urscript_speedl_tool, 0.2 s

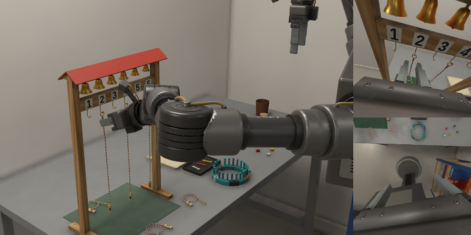R 357 297 1344, 0 100 0, 42 0 91, 110. L -194 487 1217, -71 39 58, 63 0 78, 20. Base. Camera 835, 0 36 93, 100 0 0

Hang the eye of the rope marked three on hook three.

speedl(in_tool([0.000, 0.000, 0.000, 0.00, 0.00, 0.00]), a=5) # right
rq_move(0) # right
speedl(in_tool([0.013, 0.000, 0.049, 0.00, 0.00, 0.00]), a=5) # left
rq_move(209) # left
set_base([0.000, 0.000, 0.00])
